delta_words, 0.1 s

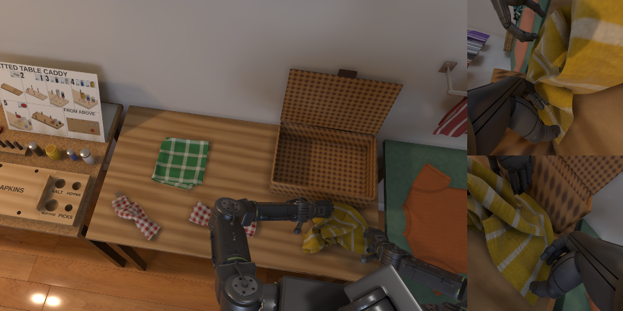R 494 1391 353, 0 100 0, 4 0 100, 37, tips 13 14 105, 18 64 105, 3 64 105, -11 64 102, -23 67 92. L 333 1400 481, 7 88 47, -99 2 12, 35, tips 12 -16 104, 18 -63 105, 4 -63 105, -11 -63 102, -23 -65 91. Base. Camera 1420, 1 89 45, 100 -1 0

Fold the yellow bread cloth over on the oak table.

R down 5 open 1t500500500i500500500m500500500r500500500l500500500 L down 8 open 1t500501500i500500500m500500500r500500500l500500500
